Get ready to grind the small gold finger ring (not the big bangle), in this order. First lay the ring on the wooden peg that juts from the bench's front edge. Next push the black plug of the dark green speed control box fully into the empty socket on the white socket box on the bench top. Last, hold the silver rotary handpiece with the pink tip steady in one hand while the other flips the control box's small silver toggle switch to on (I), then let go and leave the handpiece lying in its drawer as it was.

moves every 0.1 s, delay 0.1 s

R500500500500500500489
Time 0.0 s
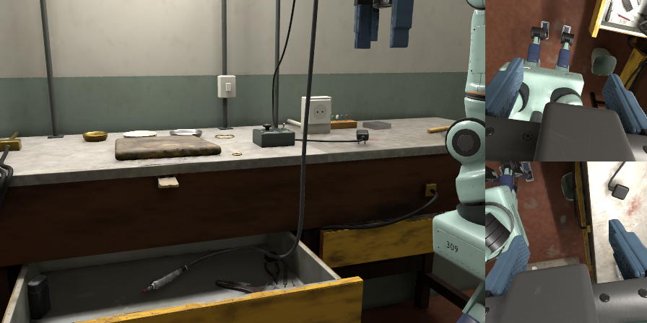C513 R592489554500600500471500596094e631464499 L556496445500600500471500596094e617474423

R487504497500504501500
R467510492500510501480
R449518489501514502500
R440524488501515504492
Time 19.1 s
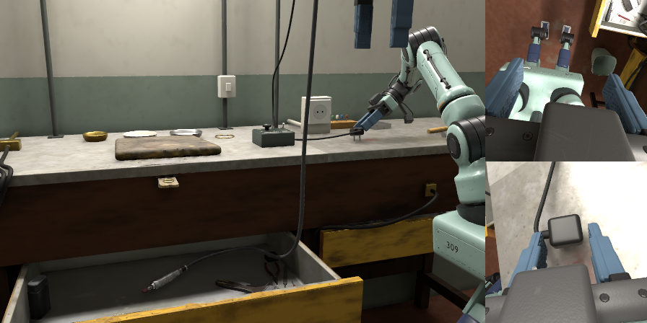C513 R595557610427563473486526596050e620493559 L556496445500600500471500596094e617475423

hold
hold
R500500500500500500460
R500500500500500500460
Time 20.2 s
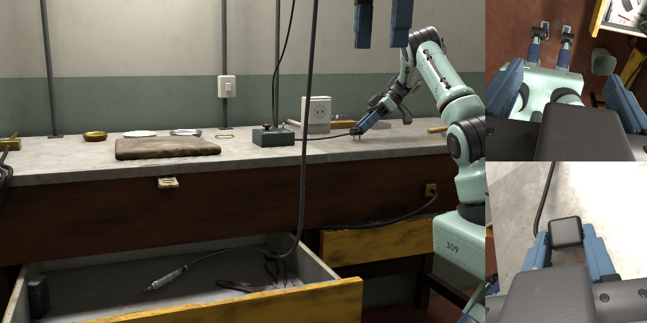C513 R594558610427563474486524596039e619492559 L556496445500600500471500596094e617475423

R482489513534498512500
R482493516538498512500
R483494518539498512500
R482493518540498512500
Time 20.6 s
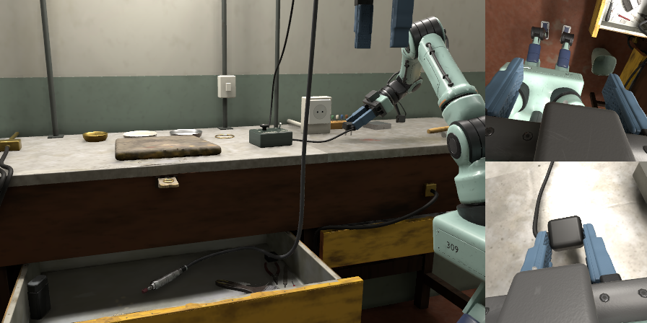C513 R588554614420560493482487598039e618487553 L557496445500600500471500596094e617475423

R482493518540499512500
R482492518540499511500
R483492517540499511500
R483492517540499510500
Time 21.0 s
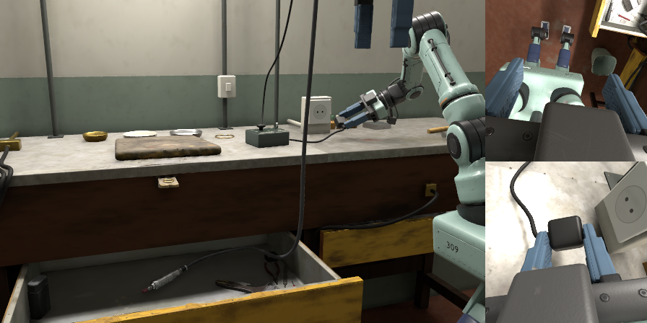C513 R583551620413547516484443581039e617484549 L556496445500600500471500596094e617475423

R483492515541499510500e502504506
R484492514541500509500
R485491512541500509500
R486492511541501509500
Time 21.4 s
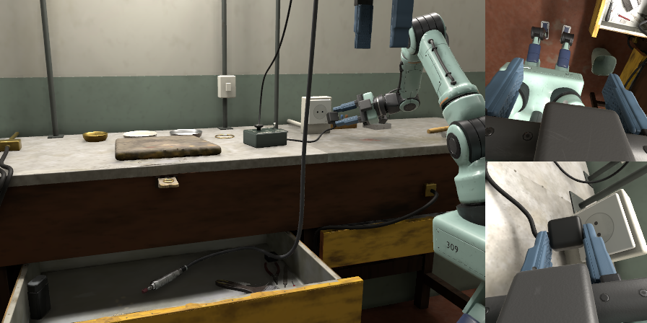C513 R577549626409526532491412546039e617485551 L556496445500600500471500596094e617474423

R488492509539501508500
R492495506528501506500
hold
hold
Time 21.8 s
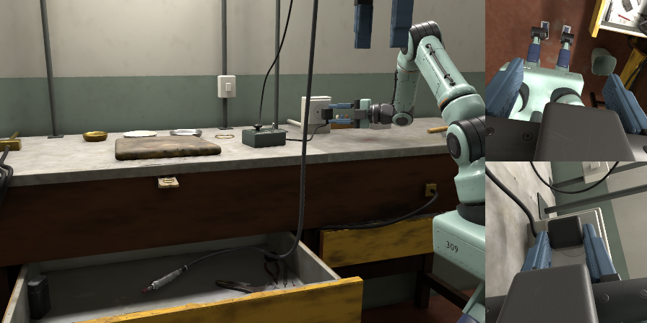C513 R573546629408503540499400505039e617490556 L556496445500600500471500596094e617474423

hold
hold
R498501503500500501500
R496501506501500502500
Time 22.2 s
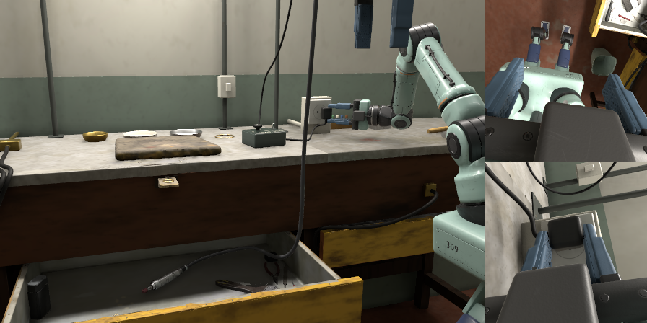C513 R573546629408500540500400500039e617490556 L556496445500600500471500596094e617474423

R496501507
R496500507
R497500508500500501500
R496500509
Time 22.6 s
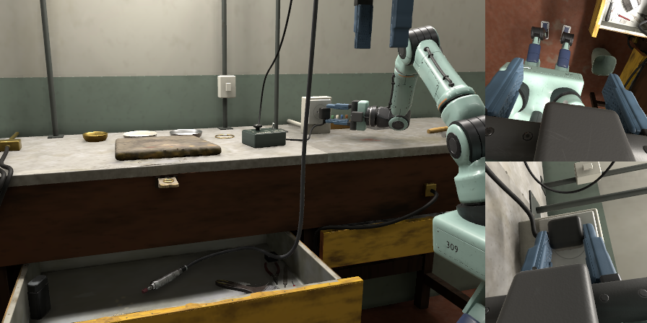C513 R572546632408499540501400499039e617492558 L556496445500600500471500596094e617474423

R496500511500501501500
R494500513500502500500
R493500514500503500500
R492500515500504500500
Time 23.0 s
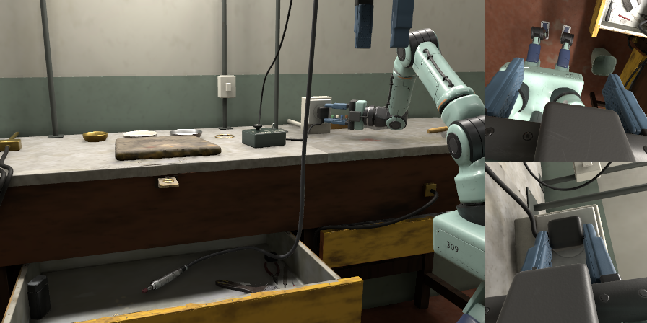C513 R571546635409498541501400499039e616494559 L557496445500600500471500596094e617474423

R492500515500504501500
R491500516
R491500516500504501500
R491500516500505500500
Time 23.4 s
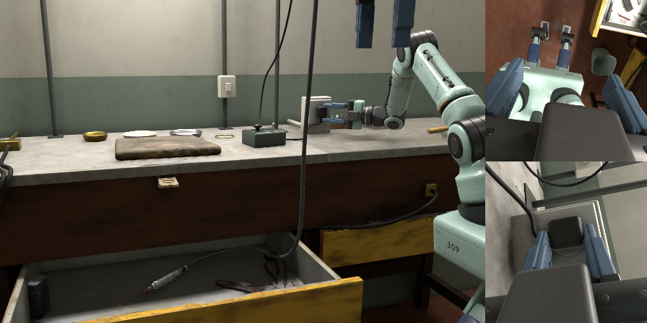C513 R570546637409498541502400499039e616495560 L557495444500600500471500596094e617474423

hold
hold
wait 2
R493500511501502500500
R495500507501501500500
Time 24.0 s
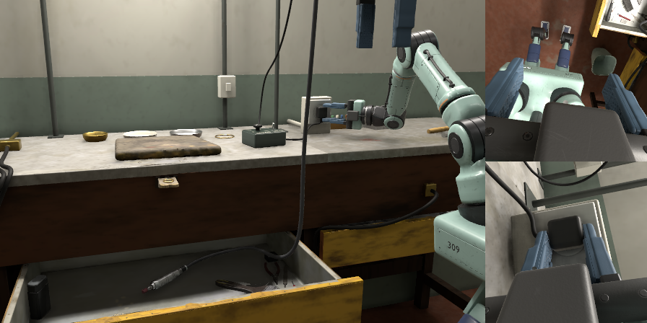C513 R570546637409499542501400500039e616495560 L557495444500600500471500596094e617474423

R498500503501499500500
R500500499501498501500
R500500498501497501500
hold
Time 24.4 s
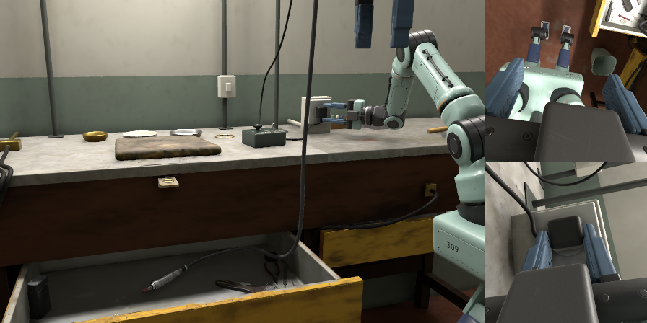C513 R570546637409499542501400500039e616494560 L556496445500600500471500596094e617474423

hold
hold
R500500499500499500511
R501500499500500500500
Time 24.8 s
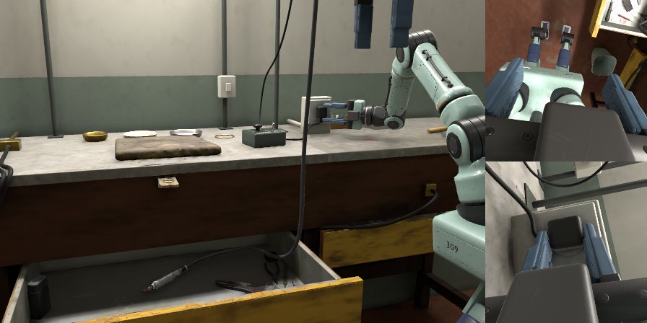C513 R570546637409498541502400500039e616494560 L556496445500600500471500596094e617474423

R507500493
R513501487
R513501483498500499500
R506501482493498497511
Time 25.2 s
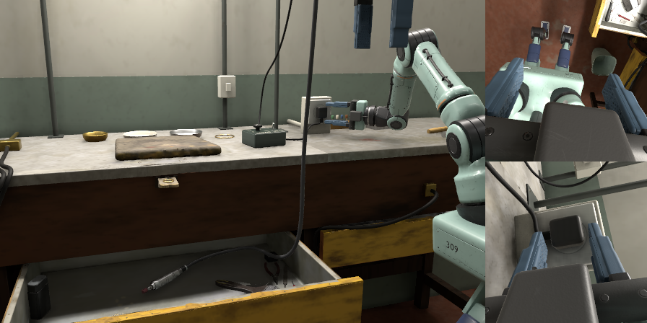C513 R573546634409499541501400500050e616493559 L556496445500600500471500596094e617474423

R493501483484496493500
R482503484475494489510
R471503483470493487500
R465504482467493485509
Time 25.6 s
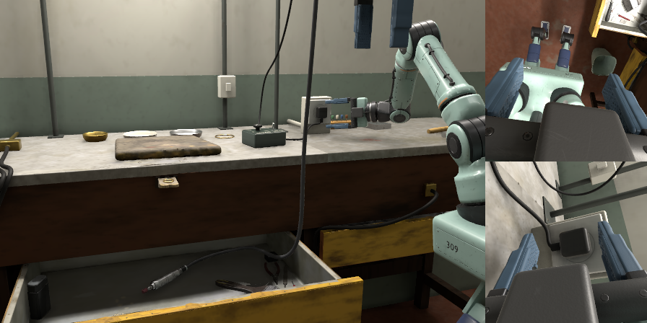C513 R570547628408513536493402519071e615489554 L556496445500600500471500596094e617474423

R461503480466494484500
R459503478466495484510
R458503476466496483500
R457503474466497483504
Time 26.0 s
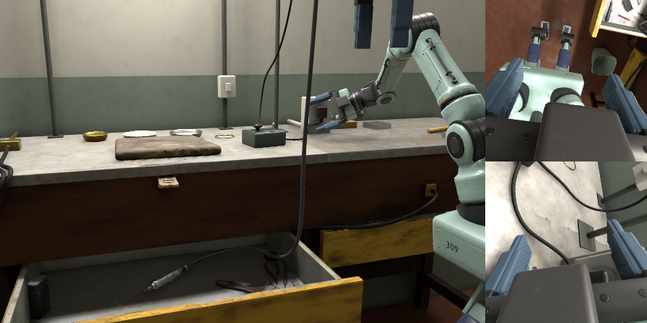C513 R557548622410539518476419554090e612484549 L556496445500600500471500596094e617474423

R457503471466498482500
R456502469466499482500
R455502466466500482500
R455501464467500481500
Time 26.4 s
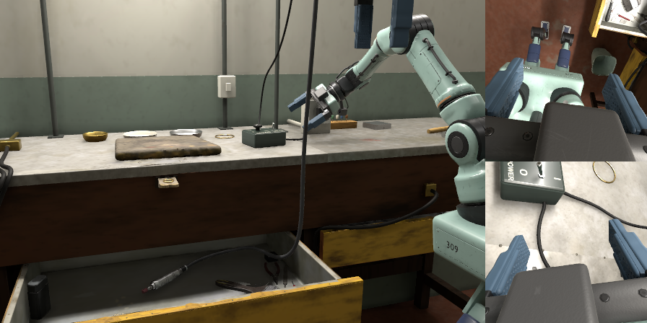C513 R542549613419559496461452578094e607485547 L556496445500600500471500596094e617474423

R454500461467501481500e479522512
R457500462469501481500
R469500472478502486500
R484500485488501492500
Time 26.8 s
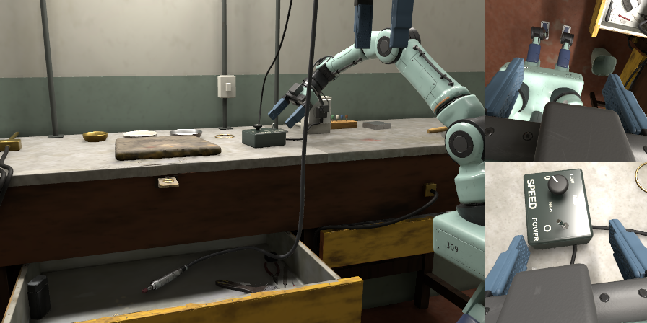C513 R527549601433569472455492589094e600492551 L556496445500600500471500596094e617475423

hold
hold
hold
hold
R495507497
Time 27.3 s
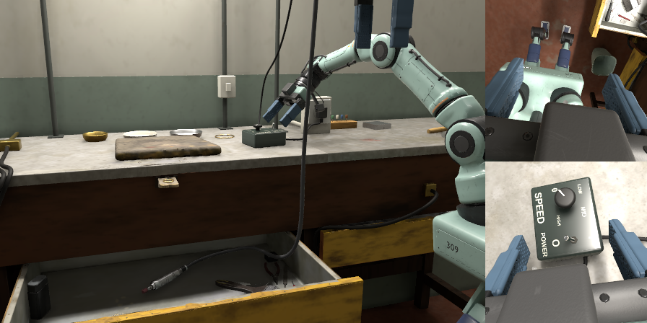C513 R524549598435569468456500590094e598495552 L556496445500600500471500596094e617475423

R490514494
R486519492
R486519493
R488516494
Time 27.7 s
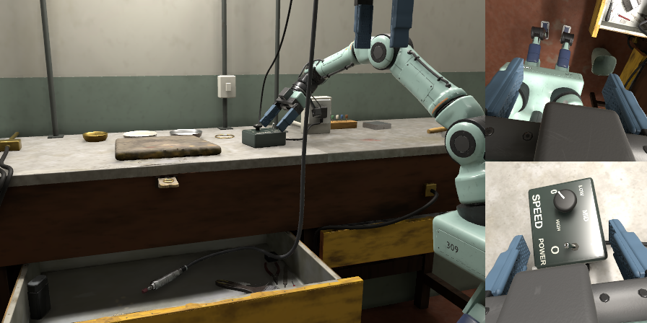C513 R521553597435569468456500590094e597496552 L556496445500600500471500596094e617475423

R490512495
R493509497
R495506498
hold
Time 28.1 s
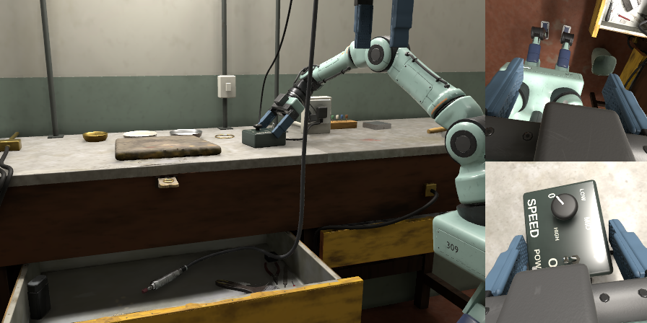C513 R518557595435569468456500590094e595497552 L556496445500600500471500596094e617475423

hold
hold
R499502500500500500490
R499502500500500500490
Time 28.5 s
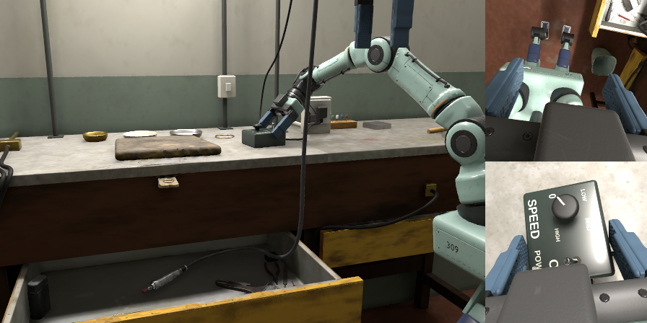C513 R518558595435569468456500590094e594498553 L557496445500600500471500596094e617475423

R499502500500500500490
R500503500500500500490
hold
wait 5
R508503496500504500500
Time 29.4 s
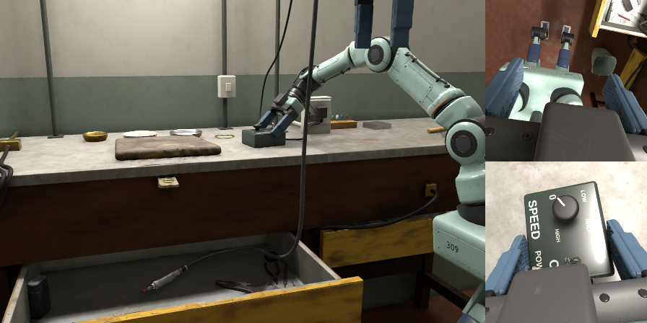C513 R518557595435569468456500590090e594498552 L557496445500600500471500596094e617475423

R517503491500510500500
R529503485500516500500
R539503481500520500500
R544503478500522500500
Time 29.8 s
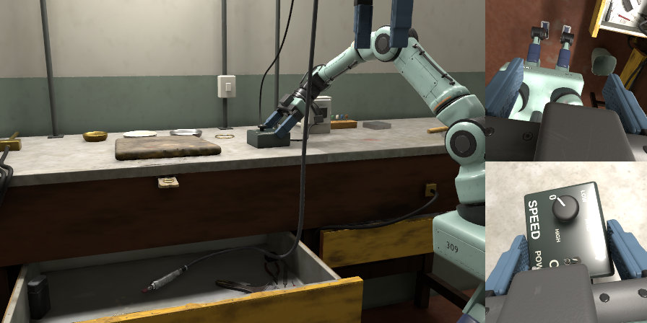C513 R523557592432569476466500594090e598491548 L556496445500600500471500596094e617475423

R546503478500523500500
R545503478500522500500
R542504480500521499500
R535504483500517500500
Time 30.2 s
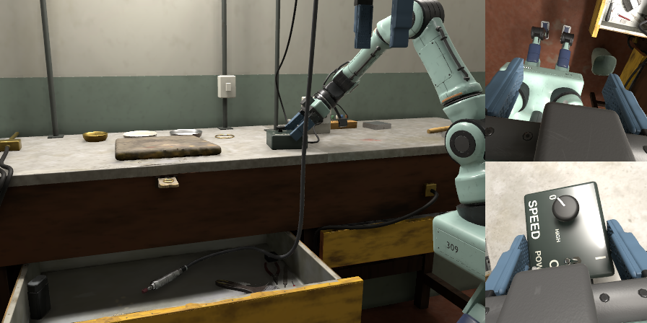C513 R537557585428569494491500600090e606477534 L556496445500600500471500596094e617475423

R526504487500513500500
R516503491
R508504494500504500500
hold
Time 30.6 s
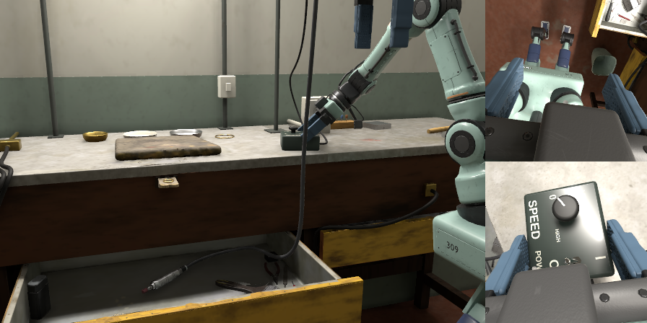C513 R544557581428569503504500600090e611471525 L556496445500600500471500596094e617475423

hold
hold
hold
hold
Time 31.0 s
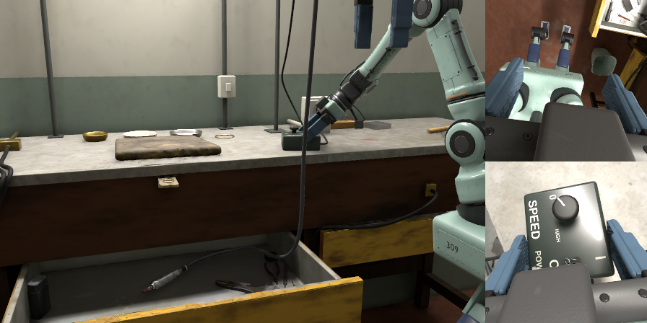C513 R545557581428569504505500600090e612471524 L556496445500600500471500596094e617475423

hold
hold
hold
hold
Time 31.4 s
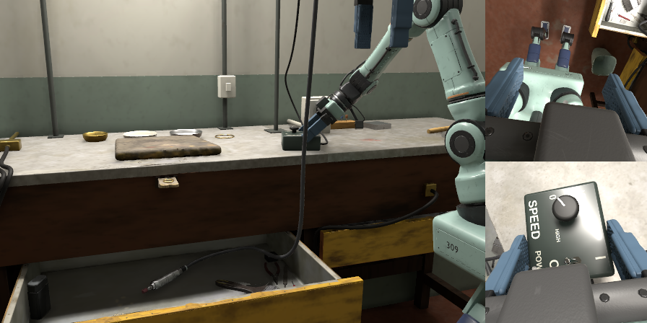C513 R545557581428569504505500600090e612471524 L556496445500600500471500596094e617475423

hold
hold
R501504498
hold
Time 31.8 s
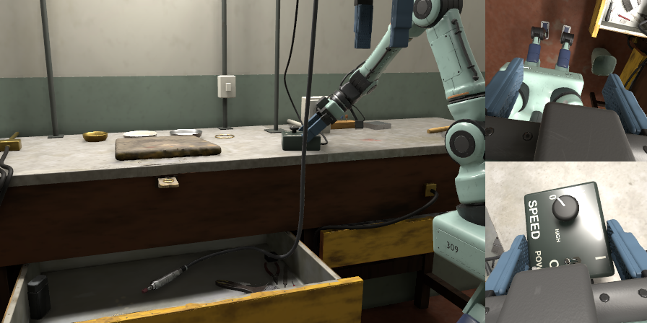C513 R545557581428569504505500600090e612471524 L556496445500600500471500596094e617475423

hold
hold
R501502499500500500510
R500500501
R502495501
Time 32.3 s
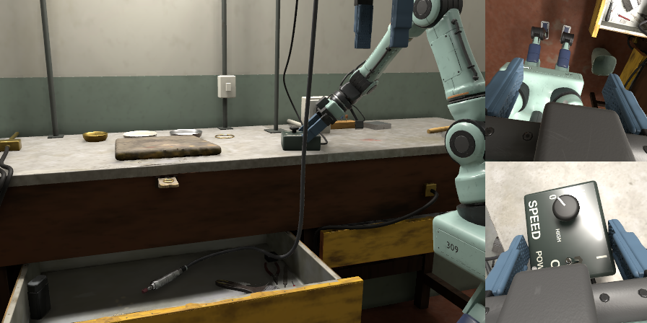C513 R545557581428569504505499600094e612471524 L556496445500600500471500596094e617475423

R505489500499500500500
R510478497
R512468495499501500495
R503466489496504503500
